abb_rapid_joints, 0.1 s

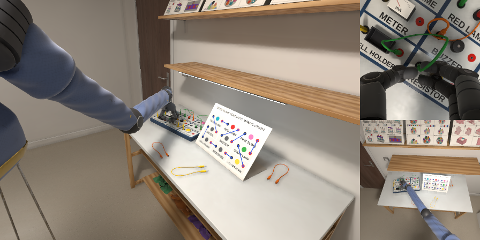R joints 42 17 15 49 -13 -78 101, 1011 -606 53, 25 -8 -97, -33 -94 0, 0, tips 0 -15 159, 15 10 157, -15 6 158. Torso joints 892. Base. Camera -338 -566 691, 90 -8 -42, -8 -100 1
MoveAbsJ [41.9,16.7,15.0,48.8,-13.2,-77.5,100.6], vmax, fine, tool0;
g_MoveTo 0.5;
Set_thumb [0.0,-14.9,159.1];
Set_index [15.2,9.8,156.7];
Set_middle [-15.2,6.3,157.9];
Set_torso [891.6];
Set_base [0.0,0.0,0.0];

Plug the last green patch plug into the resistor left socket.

MoveAbsJ [41.7,16.8,14.8,48.5,-13.1,-77.3,100.6], vmax, fine, tool0;
g_MoveTo 0.0;
Set_thumb [0.0,-13.9,158.1];
Set_index [15.2,8.3,157.2];
Set_middle [-15.2,6.1,157.9];
